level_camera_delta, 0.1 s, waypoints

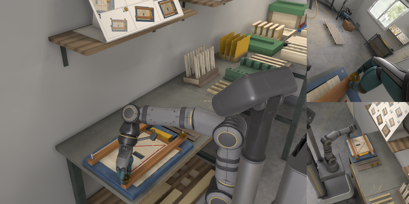R -98 742 708, 0 100 0, -38 0 -92, 12, tips 13 22 104, 13 57 105, 6 38 53. Base. Camera 807, 0 53 85, 100 1 0

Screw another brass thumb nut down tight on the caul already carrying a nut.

R500501503500498500502t500499500i500501500m500500500 B500501500
